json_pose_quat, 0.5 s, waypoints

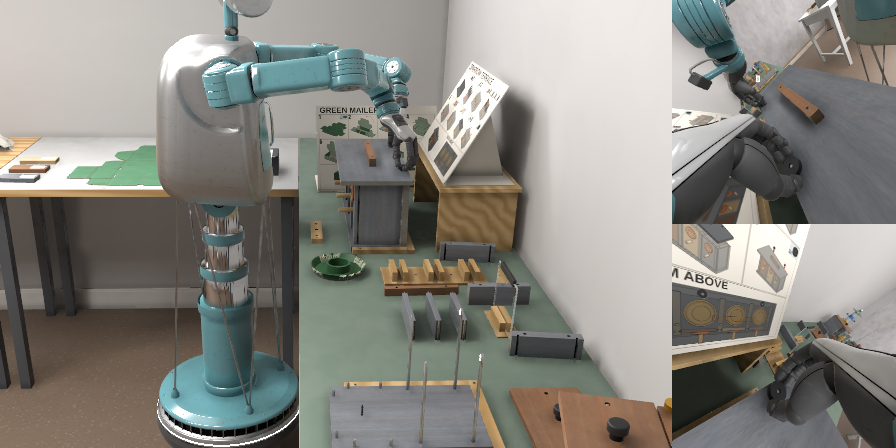R 514 -125 225, 1 -1 -100, 46 -89 1, 27, tips 13 25 124, 24 66 125, 5 68 125. L 514 121 225, 0 0 -100, 4 100 0, 29, tips 15 -25 124, 24 -69 125, 7 -69 125. Base. Camera 238 -2033 788, 5 93 -36, 100 -4 2
{"right": {"position": [0.514, -0.125, 0.225], "rotation": [0.004, 0.971, 0.239, 0.002], "gripper": 0.027, "thumb": [0.013, 0.025, 0.124], "index": [0.024, 0.066, 0.125], "middle": [0.005, 0.068, 0.125]}, "left": {"position": [0.514, 0.121, 0.225], "rotation": [0.001, 0.019, 1.000, 0.001], "gripper": 0.029, "thumb": [0.015, -0.025, 0.124], "index": [0.024, -0.069, 0.125], "middle": [0.007, -0.069, 0.125]}, "base": [0.000, 0.000, 0.000]}

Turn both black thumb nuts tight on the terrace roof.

{"right": {"rotation": [0.004, 0.972, 0.237, 0.002], "gripper": 0.023, "thumb": [0.015, 0.025, 0.124], "index": [0.024, 0.061, 0.126], "middle": [0.006, 0.064, 0.124]}, "left": {"position": [0.514, 0.122, 0.225], "rotation": [0.002, 0.021, 1.000, 0.001], "gripper": 0.008, "thumb": [0.015, -0.029, 0.124], "index": [0.024, -0.065, 0.125], "middle": [0.007, -0.063, 0.126]}}
